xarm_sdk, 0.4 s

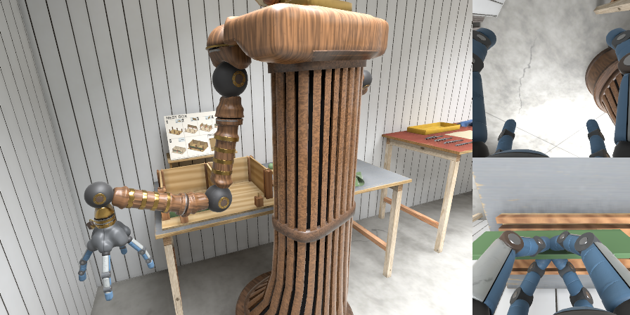R 317 -951 126, 0 0 -100, 91 40 0, 8, tips 0 -14 176, 11 -3 176, -3 14 176, -14 4 176. L 160 719 80, 0 0 -100, 89 -45 0, 195, tips 0 110 179, 110 0 179, 0 -110 179, -110 0 179. Base. Camera -696 828 683, 76 -58 -30, -62 -78 -7
right.set_servo_cartesian([317.5, -951.5, 125.9, -179.9, -0.1, 113.8])
right.set_gripper_position(36)
right.move_thumb(0.0, -13.6, 176.3)
right.move_index(10.8, -3.2, 175.8)
right.move_middle(-2.9, 14.3, 176.2)
right.move_ring(-13.8, 3.8, 176.3)
left.set_servo_cartesian([160.4, 719.1, 80.0, -179.9, -0.2, 63.0])
left.set_gripper_position(850)
left.move_thumb(0.0, 109.7, 178.9)
left.move_index(109.8, 0.0, 178.8)
left.move_middle(0.0, -109.8, 178.8)
left.move_ring(-109.8, 0.0, 178.8)
base.move(0.0, 0.0, 0.0)

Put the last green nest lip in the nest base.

right.set_servo_cartesian([315.6, -942.5, 194.2, -180.0, -0.2, 113.9])
right.set_gripper_position(0)
right.move_thumb(-1.0, 12.2, 157.4)
right.move_index(-22.2, 9.8, 148.8)
right.move_middle(6.1, -21.7, 146.2)
right.move_ring(23.2, -11.3, 145.3)
left.set_servo_cartesian([160.3, 719.5, 79.7, -179.9, -0.1, 63.0])
base.move(0.0, 0.1, 0.0)
